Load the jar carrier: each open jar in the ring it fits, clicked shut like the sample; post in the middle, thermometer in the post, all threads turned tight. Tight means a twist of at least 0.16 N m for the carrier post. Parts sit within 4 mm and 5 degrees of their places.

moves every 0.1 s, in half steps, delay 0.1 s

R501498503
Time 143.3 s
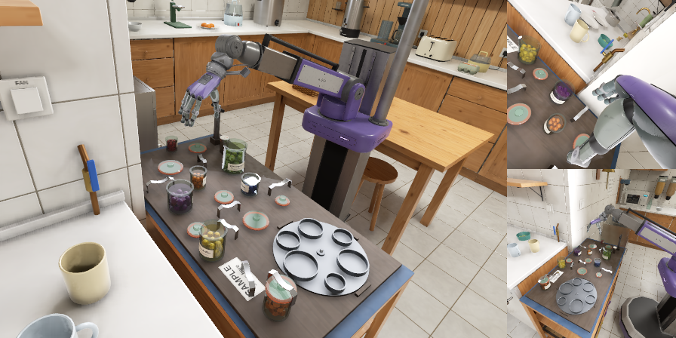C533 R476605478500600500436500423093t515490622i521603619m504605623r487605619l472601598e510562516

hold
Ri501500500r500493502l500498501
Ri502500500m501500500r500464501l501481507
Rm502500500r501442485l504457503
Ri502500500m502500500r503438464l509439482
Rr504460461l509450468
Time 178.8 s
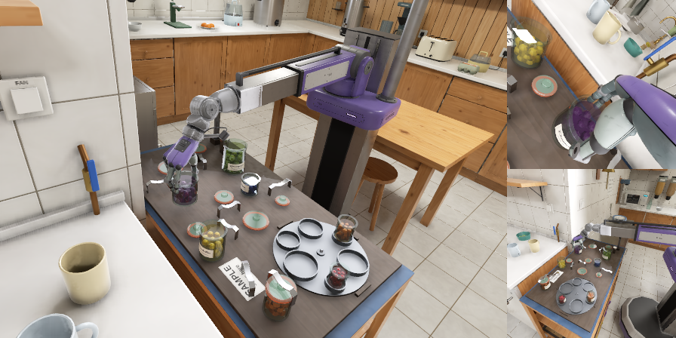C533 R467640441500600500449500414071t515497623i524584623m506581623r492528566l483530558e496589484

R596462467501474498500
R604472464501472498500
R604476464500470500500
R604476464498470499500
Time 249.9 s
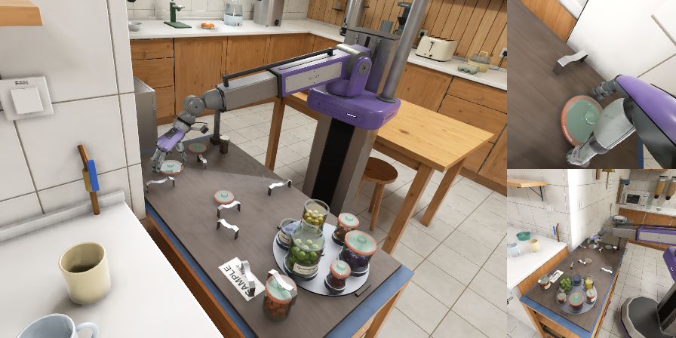C533 R445662493501600500427500431093t515490622i524604619m506605623r492531578l482532570e485605526

hold
hold
Rt500504500i499497501m500497500
Rt500505500i499495502m500495500
Rm500495500
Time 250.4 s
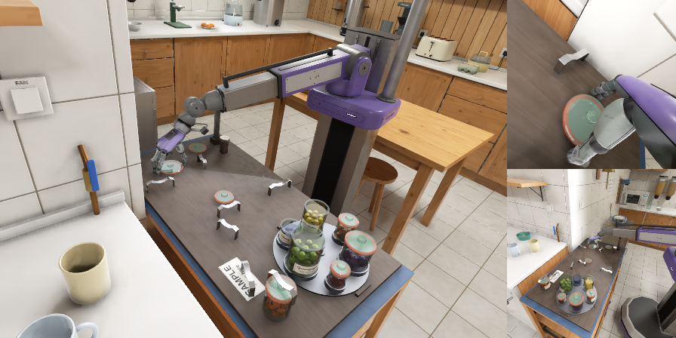C533 R445662493500600500427500431093t515492622i524603619m506604623r492531578l482532570e485606526

Rt500504500i500496501m500495500
Rt500504500i500496501m500495500
Rt500504500m500495500
Rt500499500i500502499m500495500
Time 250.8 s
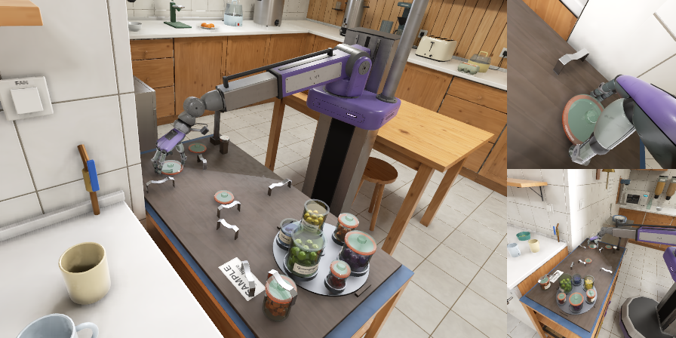C533 R445662493500600500427500431086t515496622i523597621m506598623r492531578l482532570e485606526

Rt500503500m500498500r500500499
Rt500509501i500499500m500496500r500499497l501500498
Rt500516501i500496501m500494500r500499496l501499496
Ri500495502m500493501r500499496l502499496
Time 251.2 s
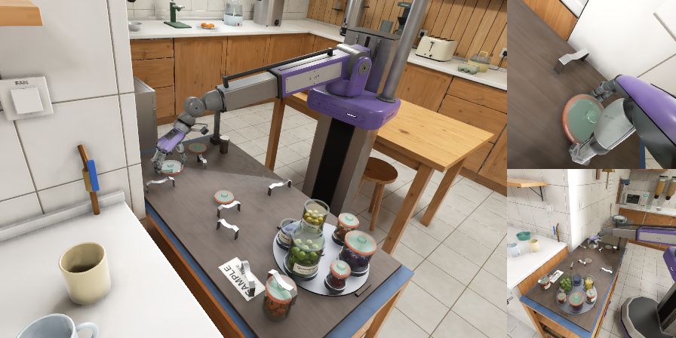C533 R445662493500600500427500431085t515497622i523598620m506597623r492531577l482532569e485606526

Rt500518500i500491502m500487500r500499496l502499496
Rm500486500r500499496l502500496
Rr500499496l501499496
R501490503i499493502r500499496l501499496
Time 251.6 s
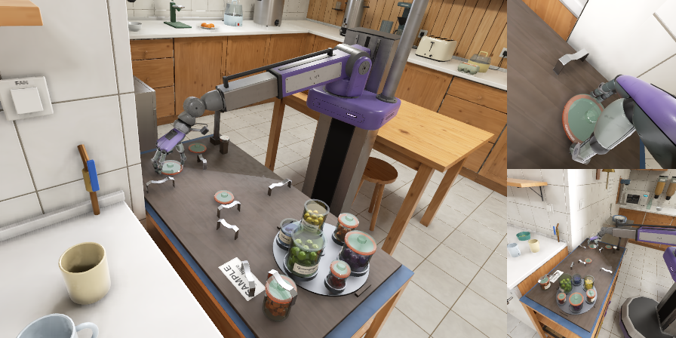C533 R445662493500600500427500431083t515498622i524597621m506597623r492530573l484531563e485606526

R501472503t501518500m500488500r500499496l500499497
R510452493r500499496
R522436479499498502500r500499496l500501498
R542434460499496502500
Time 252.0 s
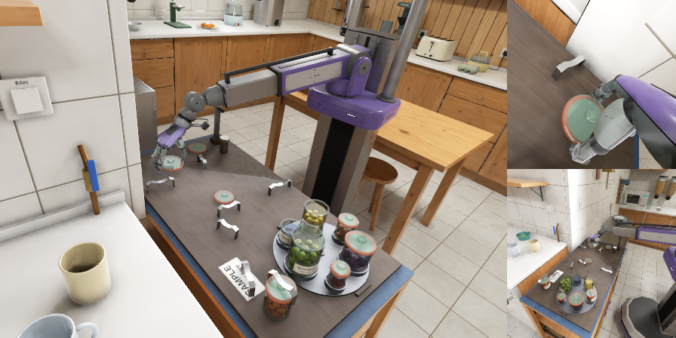C533 R446656492500600500428500431083t515498622i524596621m506596623r492529569l484530560e486602526

R564446441500494500500t500519500m501488500r500500496l500501499
R576458429500492500500
R579466426500492500500
R582470425500492500500
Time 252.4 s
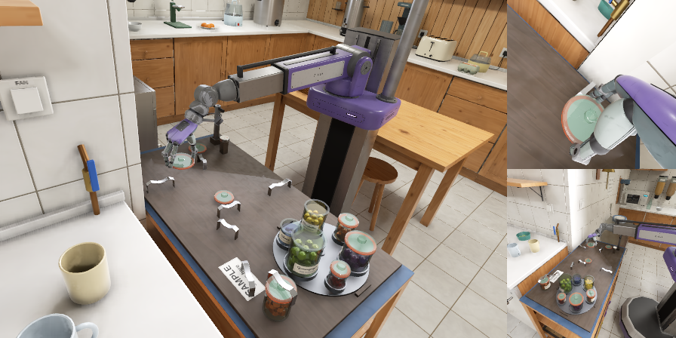C533 R459646480499600500431500428083t515498622i524596621m506596623r492528566l483531558e496593517

R583472423499492497500i500496501r500500497l500500499
R580474424499492497500
R581474422498492499500
R581474427500492500500
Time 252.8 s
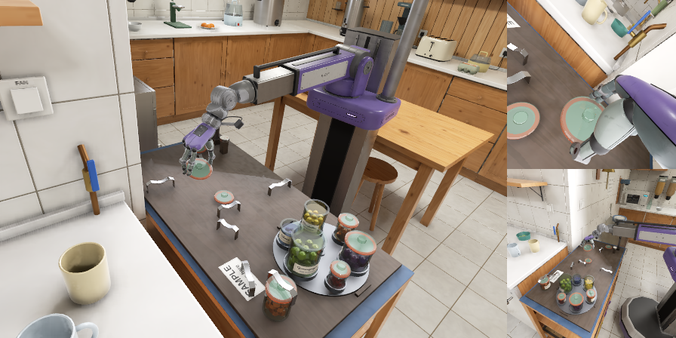C533 R476641463500600500435500424081t515499622i524594622m506597623r492528564l483531556e509588504

R582474425500492500500
R579474426498492499500
R580474424498490499500
R582472425498490499500
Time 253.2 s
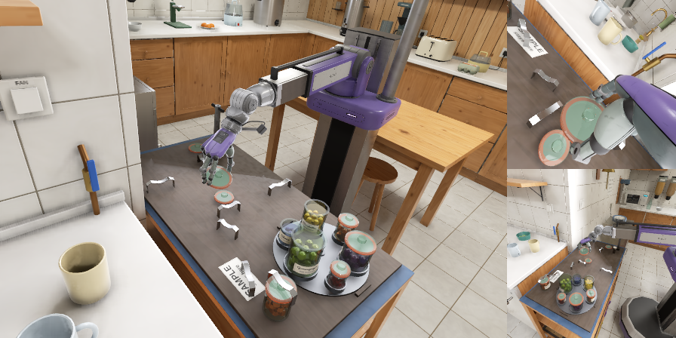C533 R493636447500600500439500421081t515499622i524594622m506597623r492528564l483531556e523584492

R582474425498492499500
R579474426498492499500
R579474426500492500500
R579472426500492500500
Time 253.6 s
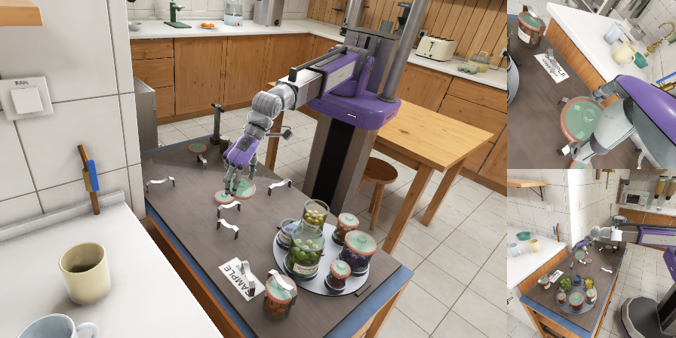C533 R510631431500600500444500417081t515499622i524594622m506597623r492528564l483531556e535580479

R582472425498492499500
R579474428498492499500
R579474428498492499500
R579474426498492499500
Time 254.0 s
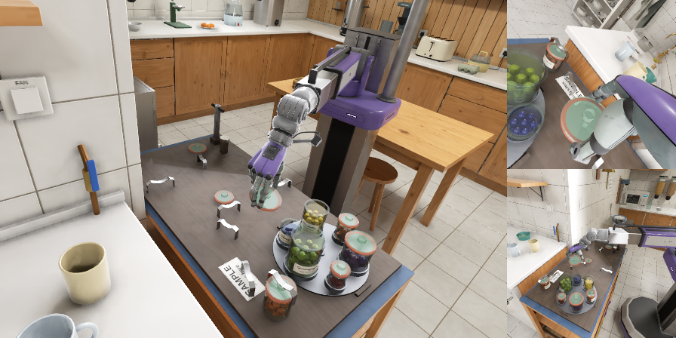C533 R527626415499600500449500414081t515499622i524594622m506597623r492528564l483531556e548576465

R582476425499492497500i499498501m500486500
R579482428501492498500
R575486431500492500500
R564494441498494499500
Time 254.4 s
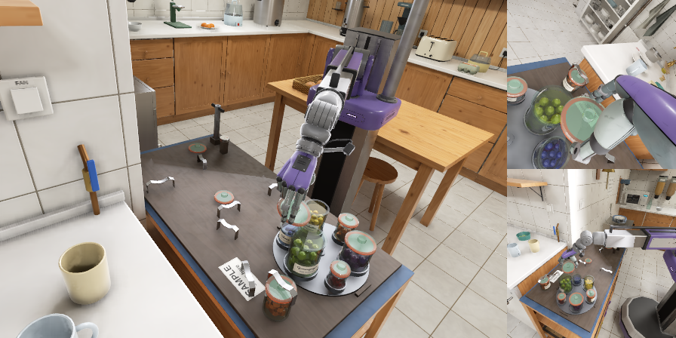C533 R544623399500600501454501411082t515499622i523595622m506597623r492528564l483531556e560572450

R543504462498496499500
R524508480
R509504495
R502498501
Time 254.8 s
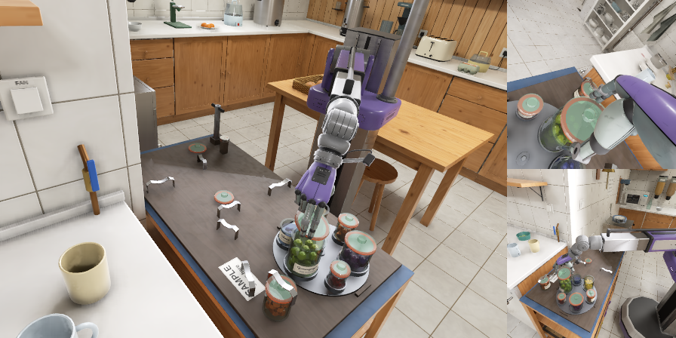C533 R552624391500600501456501410082t516499622i523595622m506597623r492528564l483531556e568573442

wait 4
R498496504
hold
hold
hold
R501510503
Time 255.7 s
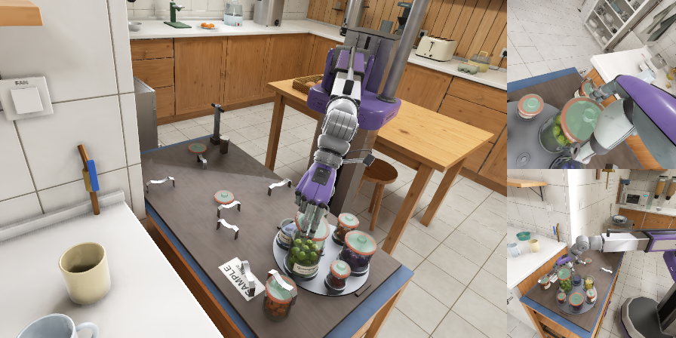C533 R552624391500600500456500410082t516499622i523595622m506597623r492528564l483531556e568573442

R501524503
R502536501
R502538501
R502534501
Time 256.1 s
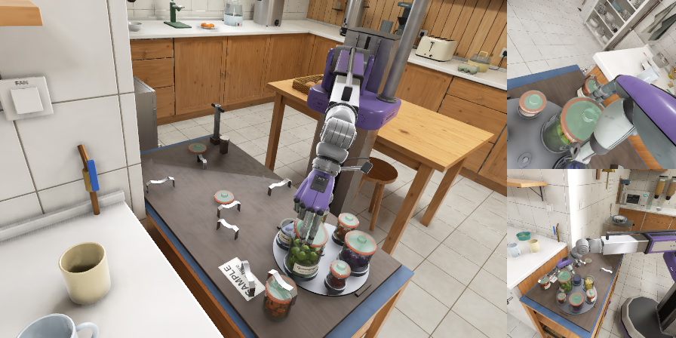C533 R553630391500600501456501410082t516499622i523595622m506597623r492528564l483531556e568578442

R501524503
R499512502
Rt500518500i501497501m501489500
hold
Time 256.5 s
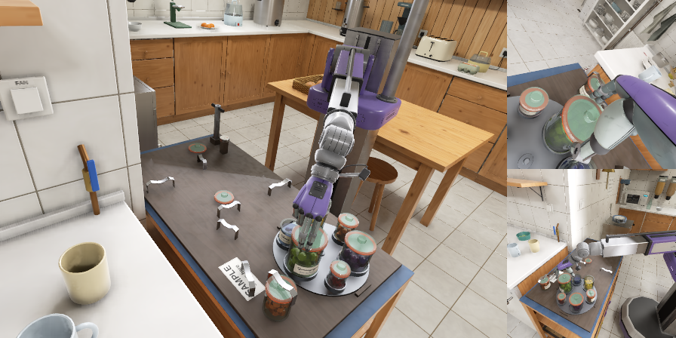C533 R553634391500600499456499410081t515499622i523595622m506595623r492528564l483531556e569582442

hold
R499502502t500509500i500499500m500494500
R499498502t501500500i499500500m499500500r500500501
R499498502t500499500i499501500r500500501
Rt500499500m500501500r500500499
